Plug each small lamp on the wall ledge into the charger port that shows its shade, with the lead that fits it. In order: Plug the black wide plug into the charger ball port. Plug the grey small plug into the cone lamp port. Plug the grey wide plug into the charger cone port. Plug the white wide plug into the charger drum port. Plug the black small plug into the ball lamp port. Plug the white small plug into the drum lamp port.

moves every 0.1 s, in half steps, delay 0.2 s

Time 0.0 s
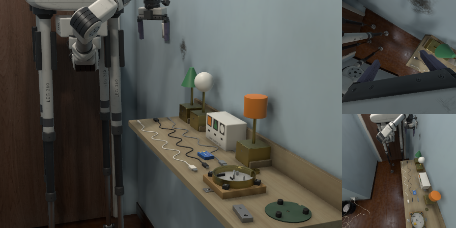C514 R485552755504600506587499451110e426530691

hold
B502499500
B506496501
B512492502
B518488503
B524484504
B530480505
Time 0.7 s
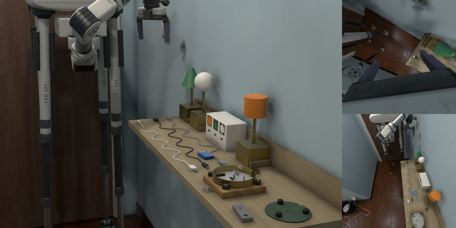C514 R484552750504600505587499452110e425530686

B536477506
B541474507
B546471508
B550468509
B553466509
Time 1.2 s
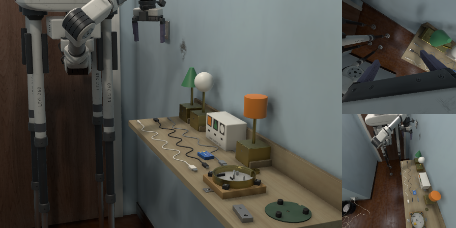C514 R481552730504600506589499454110e423530665

B556464509
B559462510
B561461511
B562460511
B563459511
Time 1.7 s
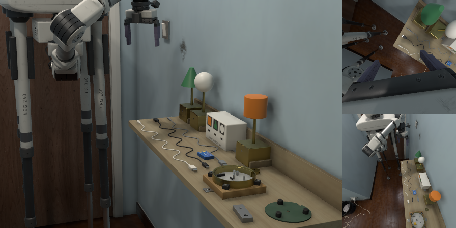C514 R476552699504600506590499457110e421530632

B564459511
B564460510
B562460510
B560461510
B558463510
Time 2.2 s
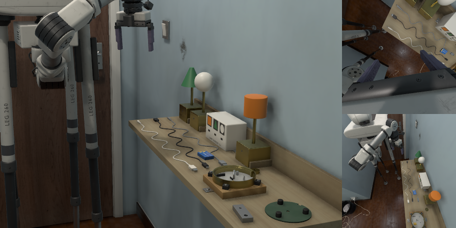C514 R472552664504600506592499460110e419530595

B556465510
B552467509
B548469508
B544471507
B539474507
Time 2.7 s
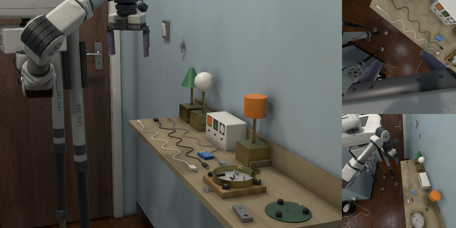C514 R469552634504600506593499463110e419530563

B534478506
B528482505
B522486504
B516490503
B510493501
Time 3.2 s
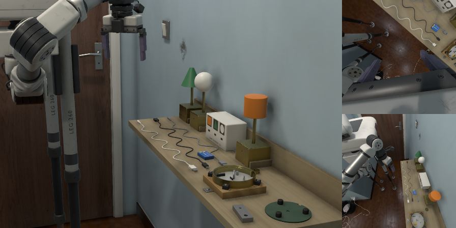C514 R468552616504600506594499465110e420530544

hold
hold
hold
hold
hold
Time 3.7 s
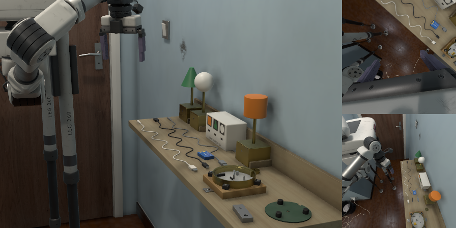C514 R468552614504600506594499465110e420530541

hold
hold
hold
R505504505502498500500
R517514522508492501500
R533528546516484502500e537516506
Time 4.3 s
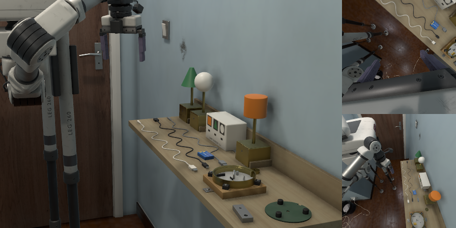C514 R468552614504600507594499466110e420530541

R549542571525478502500e554524512
R559554596533472503500e571532517
R563568620539468504500e587542527
R562580640541464502500e594550534
R556590655543464502500e600556547
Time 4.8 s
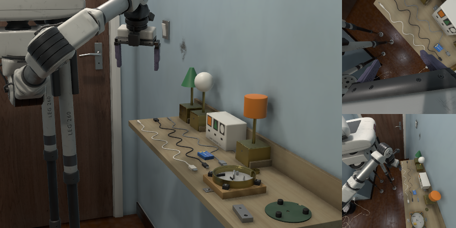C514 R481564634497595530599507487110e436537545

R545598663542466500500e600558558
R529604663538470498500e593558565
R514606658536474499500e584556570
R502602643532476497500e571552570
R492594621526480496500e559548566
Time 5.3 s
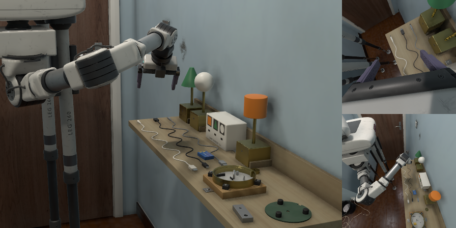C514 R491590675483581557598507519110e461551561

R487578597519486495500e543536554
R487560571514490496500e531528544
R490538542508494497500e518518528
R495518517504498499500e508508513
hold
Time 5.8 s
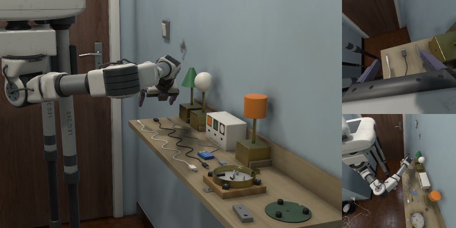C514 R489609697477572566595500532110e471560574

hold
hold
R501508506500500500460
R502516510500500500460
R500522512500500500460
R502524514500500500460
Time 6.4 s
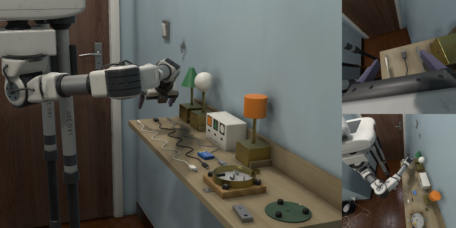C514 R489610699477571566595500532110e472561575

R502524514500500500460
R502526514500502500460
R502526514500502500461
R500524514
R500524514
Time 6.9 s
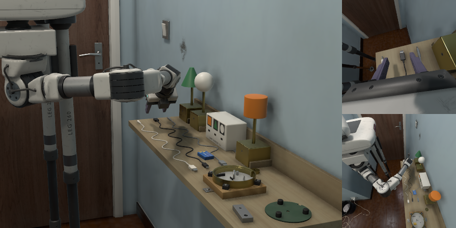C514 R489617702478571566595500532043e474564578

R500526514
R502526514
R500526512
R499522508
R499518504
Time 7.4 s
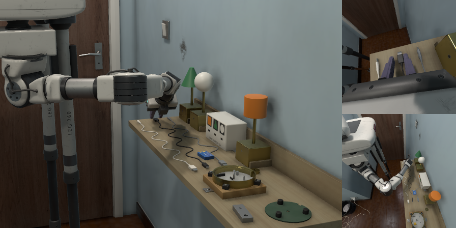C514 R489623706478571566595500532025e476567582

hold
R500512502500500500475
hold
hold
hold
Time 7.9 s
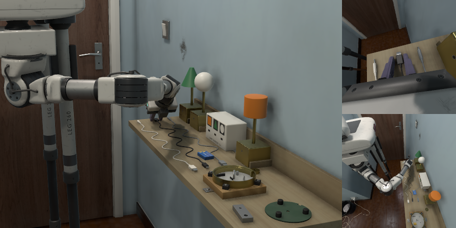C514 R489625706478571567595500532025e476569582

hold
hold
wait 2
R500496502498506500500
R502476502498514500500
R504442501498522500500
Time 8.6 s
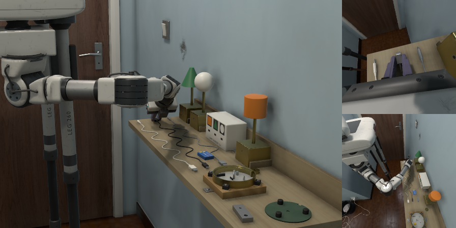C514 R489625706478571567595500530016e476568582

R504416497500530500500
R508414489500534500500
R516426473500536500500e460408476
R527450449500538500500e455440454
R534474428500540500500e454472436
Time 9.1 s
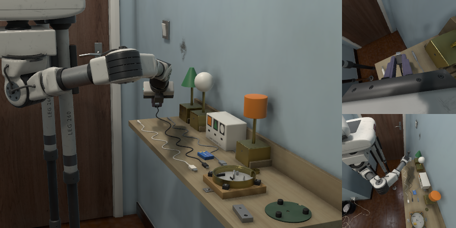C514 R492607704497571570600500504016e469546578

R539494409500540502500e454506422
R543506400500538502500e453524418
R547512396500538500500e451532420
R547514396500540500500e447518429
R545514396500540500500e443498442
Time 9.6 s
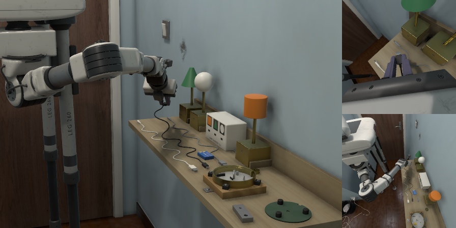C514 R502604681522571567595500469016e457547559

R543514396498538500500e442492450
R545512396498538500500e448516449
R545514396500540500500e451522455
R545514394500540500500
R544514392500538500500
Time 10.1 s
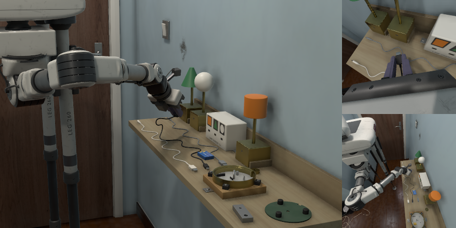C514 R513608653544571555578500438016e442549544

R544512392498538500500
R545514394500540500500
R548518404500540500500
R551522421500536500500e495512495
R550528454498530500500e519516505
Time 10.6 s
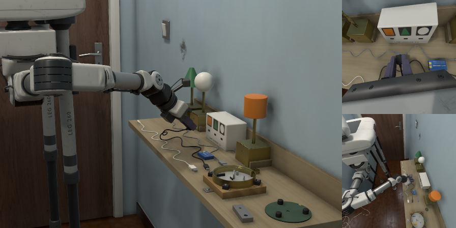C514 R526612624561571534549500413016e431552537

R544528485498524500500
R535526501500518500500
R525518504500512500500
R513510504
hold
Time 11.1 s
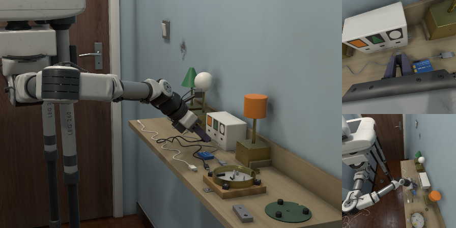C514 R535618620566571523534500406016e438557539

hold
hold
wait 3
R512496502
R523492503
R521494505
